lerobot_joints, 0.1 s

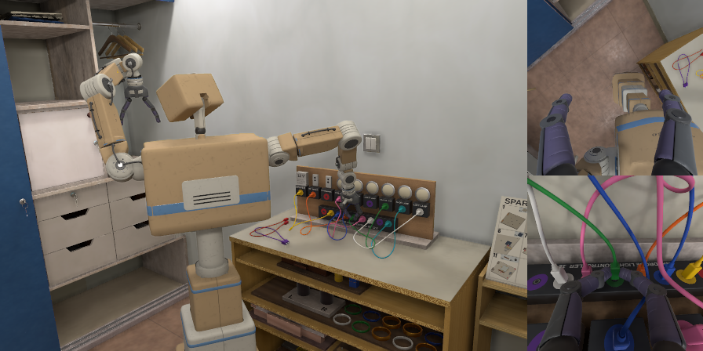R joints 42 107 -88 95 -28 -5 51, 193 -708 79, 25 -26 -93, 84 54 7, 7, tips 0 -12 146, 0 12 146. L joints 161 13 -147 66 79 115 14, 332 198 588, 15 -1 -99, 0 -100 1, 126, tips 0 75 146, 0 -74 147. Torso joints 587. Base. Camera -1453 215 741, 93 -28 -23, -30 -95 -5
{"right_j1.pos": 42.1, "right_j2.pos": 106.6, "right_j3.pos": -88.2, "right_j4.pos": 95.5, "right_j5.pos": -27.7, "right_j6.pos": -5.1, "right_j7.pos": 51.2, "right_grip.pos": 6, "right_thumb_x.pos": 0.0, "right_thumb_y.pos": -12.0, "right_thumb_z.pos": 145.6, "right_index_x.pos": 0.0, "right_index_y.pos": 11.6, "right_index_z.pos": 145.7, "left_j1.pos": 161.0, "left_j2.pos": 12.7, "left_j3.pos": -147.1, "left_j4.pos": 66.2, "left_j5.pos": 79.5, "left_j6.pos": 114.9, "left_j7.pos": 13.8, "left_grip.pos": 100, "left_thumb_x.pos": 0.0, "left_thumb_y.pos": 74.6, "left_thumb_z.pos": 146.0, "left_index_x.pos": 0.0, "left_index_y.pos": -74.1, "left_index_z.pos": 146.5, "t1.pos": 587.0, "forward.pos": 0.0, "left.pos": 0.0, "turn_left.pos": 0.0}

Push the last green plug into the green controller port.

{"right_j1.pos": 42.1, "right_j2.pos": 105.4, "right_j3.pos": -87.4, "right_j4.pos": 93.1, "right_j5.pos": -28.4, "right_j6.pos": -4.3, "right_j7.pos": 50.7, "right_grip.pos": 0, "right_thumb_x.pos": 0.0, "right_thumb_y.pos": 11.0, "right_thumb_z.pos": 133.6, "right_index_x.pos": 0.0, "right_index_y.pos": -19.4, "right_index_z.pos": 127.7, "left_j1.pos": 160.9, "left_j2.pos": 12.5, "left_j3.pos": -147.0, "left_j4.pos": 65.9, "left_j5.pos": 79.3, "left_j6.pos": 114.9, "left_j7.pos": 13.7, "left_grip.pos": 100, "left_thumb_x.pos": 0.0, "left_thumb_y.pos": 74.6, "left_thumb_z.pos": 146.0, "left_index_x.pos": 0.0, "left_index_y.pos": -74.1, "left_index_z.pos": 146.5, "t1.pos": 587.0, "forward.pos": 0.2, "left.pos": 0.1, "turn_left.pos": 0.0}
